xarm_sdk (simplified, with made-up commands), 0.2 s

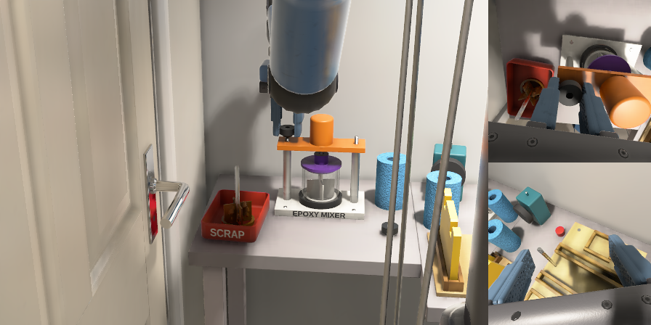R 581 -234 196, 60 49 -63, 63 -78 -1, 94. L 621 294 152, 0 0 -100, -6 -100 0, 28. Base. Camera -775 181 666, 91 13 -38, 13 -99 -1
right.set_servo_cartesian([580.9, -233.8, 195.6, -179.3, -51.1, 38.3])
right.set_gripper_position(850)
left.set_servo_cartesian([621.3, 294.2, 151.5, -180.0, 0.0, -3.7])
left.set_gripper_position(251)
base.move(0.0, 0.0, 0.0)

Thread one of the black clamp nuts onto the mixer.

right.set_servo_cartesian([580.8, -233.8, 195.7, -179.4, -51.1, 38.3])
left.set_servo_cartesian([620.5, 294.2, 144.2, -180.0, -0.1, -3.7])
left.set_gripper_position(8)
